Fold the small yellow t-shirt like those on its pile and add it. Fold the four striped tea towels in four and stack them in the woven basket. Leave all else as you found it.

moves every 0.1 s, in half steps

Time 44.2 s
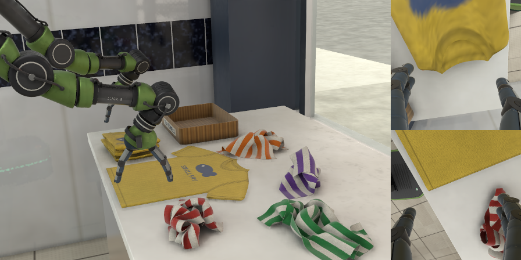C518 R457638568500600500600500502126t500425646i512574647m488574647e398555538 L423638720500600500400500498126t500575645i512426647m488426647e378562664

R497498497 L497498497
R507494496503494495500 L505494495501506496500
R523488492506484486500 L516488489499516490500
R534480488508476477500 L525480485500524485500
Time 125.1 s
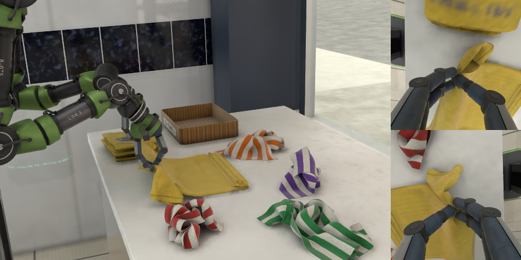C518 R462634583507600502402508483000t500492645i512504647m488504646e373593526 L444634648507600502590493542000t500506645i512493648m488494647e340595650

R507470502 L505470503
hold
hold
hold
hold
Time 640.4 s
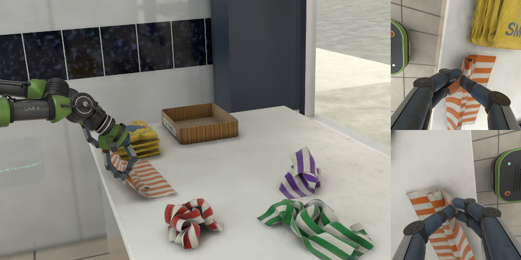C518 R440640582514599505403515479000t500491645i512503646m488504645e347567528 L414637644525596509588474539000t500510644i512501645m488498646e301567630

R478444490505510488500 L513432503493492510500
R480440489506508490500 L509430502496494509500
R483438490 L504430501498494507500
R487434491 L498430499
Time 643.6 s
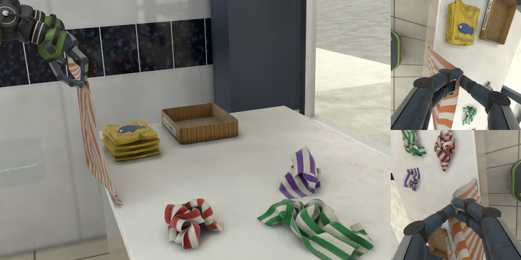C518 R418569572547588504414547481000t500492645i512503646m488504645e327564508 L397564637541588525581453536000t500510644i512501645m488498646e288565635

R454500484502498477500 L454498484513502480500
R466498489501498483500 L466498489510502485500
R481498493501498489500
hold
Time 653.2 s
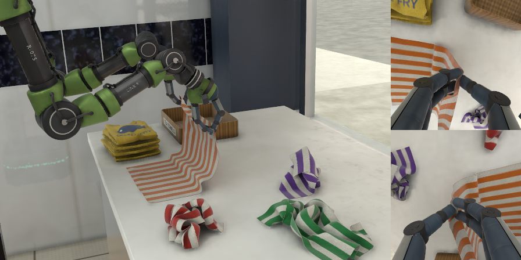C518 R507614598517598506403517482000t500492645i512503646m488504645e407587551 L484610664517598506588483544000t500510644i512501645m488498646e377587647

hold
L507498504
hold
hold
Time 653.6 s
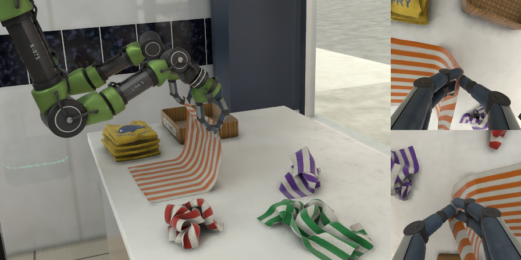C518 R509614599517598505403517482000t500492645i512503646m488504645e410586552 L486610664516599506588483544000t500510644i512501645m488498646e380586647

R498500499
hold
hold
hold
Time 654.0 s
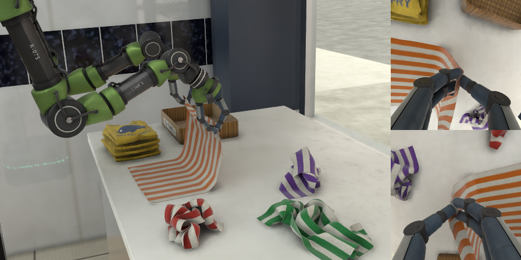C518 R509614599517598505403517482000t500492645i512503646m488504645e410586552 L486610665516599506588483544000t500510644i512501645m488498646e380586647

hold
hold
R488510495500500506500 L486510496499500504500
R477522492497498511500 L475522493496500507500
R468532490496498516500 L466534489495502512500
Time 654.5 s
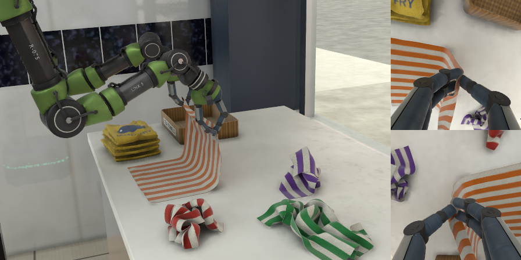C518 R507616598513599505403514482000t500492645i512503646m488504645e410586552 L484612664514599505589485544000t500510644i512501645m488498646e379586647

R466534489494498516500 L463538488496502514500
R463536488494498516500 L461538488496502514500
R465536487494496516500 L461538486496502514500
R463536488495496518500 L461538486494504514500
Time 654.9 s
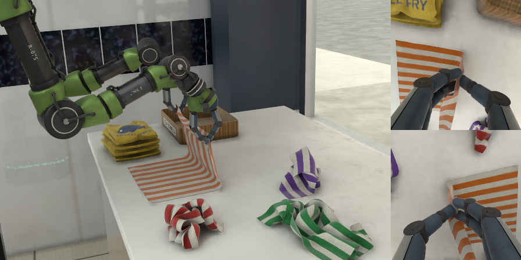C518 R502622597505600502402505480000t500492645i512503646m488504645e408587551 L478618662507600502590493543000t500510644i512501645m488498646e376587647

R465536487495496518500 L461538486494504516500
R464536489495498518500 L461538488494504516500
R463538488495498518500 L461538488496502516500
R464538489495498518500 L461538488496502514500
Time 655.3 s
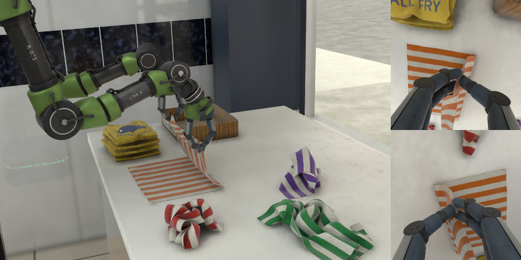C518 R496628595495600499403495478000t500492645i512503646m488504645e407587551 L472624660499600499591502541000t500510644i512501645m488498646e373588647

R463538488495496518500 L461538488496502514500
R463536488494498516500 L461538486495502512500
R465534487494498516500 L461536486
R465534487494500516500 L458536485
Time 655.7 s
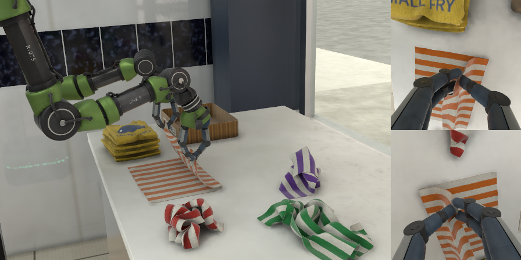C518 R491634593486599496404485477000t500492645i512503646m488504645e406587550 L466630658493600497591508540000t500510644i512501645m488498646e370588647

R466532489494500516500 L458536485
R464532489494500516500 L457536487
R464532489494500516500 L457536487
R463532488496500516500 L457534487
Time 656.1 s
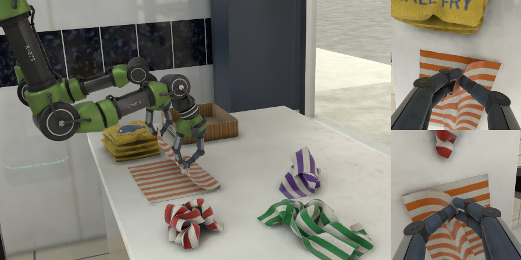C518 R485639591477597493405476478000t500492645i512503646m488504645e406587550 L460636656492600497591508540000t500510644i512501645m488498646e363589646

R465532487496500516500 L456534485
R465532487496500516500 L456534485
R463532488494500516500 L456534485
R463532488494500516500 L458536485
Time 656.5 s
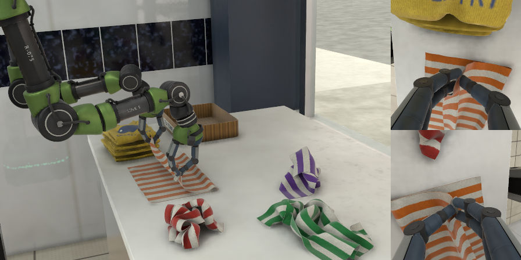C518 R480644589469595490408467479000t500492645i512503646m488504645e405588549 L454641654493600497591508540000t500510644i512501645m488498646e356589646

R463534488494500516500 L456536485
R465534487494500516500 L457536487
R466532489496500514500 L459534487501500502500
R474522491496500509500 L470524490
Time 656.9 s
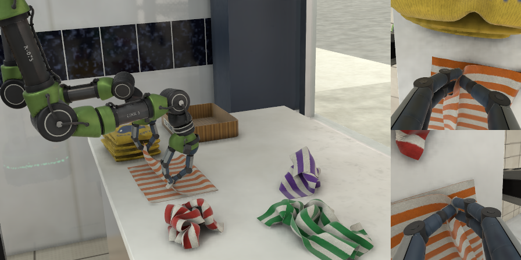C518 R474650588461591488411459480000t500492645i512503646m488504645e405588549 L448647652492600497591508540000t500510644i512501645m488499646e350589646

hold
hold
hold
hold
R495502497499500502500 L493504498501500496500
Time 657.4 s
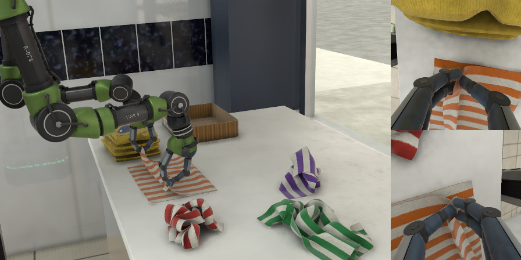C518 R473651587460591487412458480000t500492645i512503646m488504645e404588549 L446648651492600497591509540000t500510644i512501645m488499646e348589646

R490504494497500505500 L487510497503500489500
R486506494498500507500 L482514497504502486500
R485506492498500509500 L480516495506502484500
R485508492498500509500 L482516495506500484500
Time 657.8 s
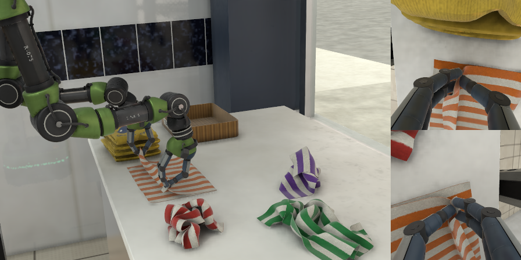C518 R472652586457589486413455480000t500492645i512503646m488504645e404588549 L444650651498600499592503540000t500510644i512501645m488498646e343589646

R485508492496500509500 L482516495506500484500
R487510491496500507500 L482516495506500484500
R490510493498500507500 L482516497506500484500
R492512494 L482518497506500484500
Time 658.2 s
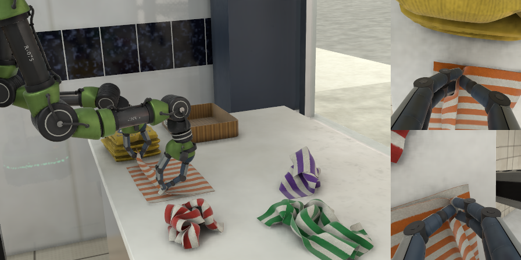C518 R470653585453587485415451481000t500492645i512503646m488504645e405588549 L442653650506600502592493540000t500510644i512501645m488498646e337588647

R497514497 L484518496504500484500
R499516498 L484520496504500486500
R502516499 L486520496504500486500
R502518499 L486522496504500486500
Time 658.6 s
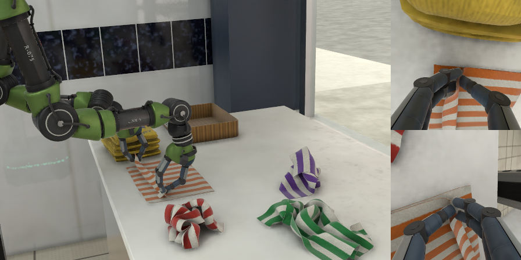C518 R469656585452586485416450481000t500491645i512503646m488504645e406588550 L440656649514599504591485540000t500510644i512501645m488499646e332587648

R504516499 L486520496505500488500
R501512498 L491514496504500491500
Li500515491
hold
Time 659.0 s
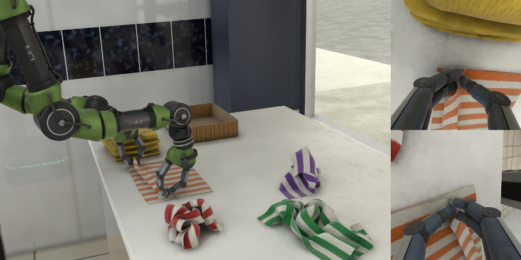C518 R470658585452586485416450481000t500492645i512503646m488504645e406587550 L439658649520598506590479539000t500510644i512501646m488499646e329586649

hold
hold
hold
R497498497t500520489i500485492m500487493 L494502500t500483491i500512493m500513493
R495496497t500503496i500502498m500503499 L491500498t500498498i500495499m500496499
